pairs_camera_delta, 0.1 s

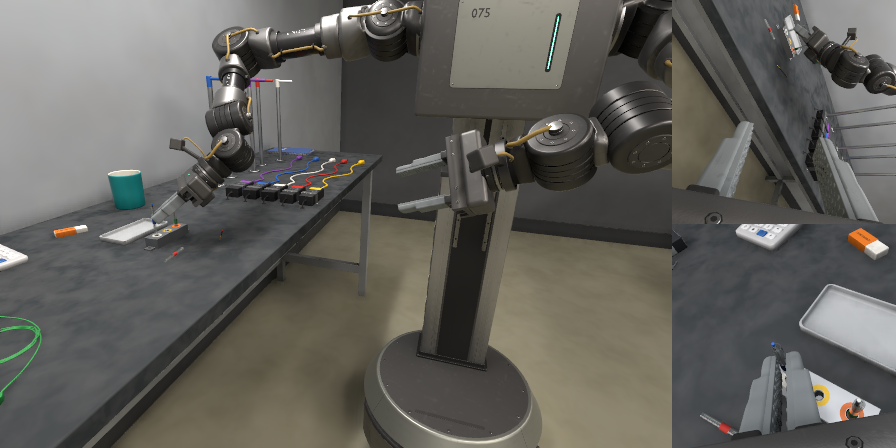R -374 -17 772, -73 68 -9, -41 -33 85, 6. L 110 -55 570, -82 16 55, 0 -96 29, 50. Camera 1128, 2 -93 -35

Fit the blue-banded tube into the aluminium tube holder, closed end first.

R: position x=+1 y=+2 z=+0 grip=-6 | L: position x=+0 y=+0 z=+0
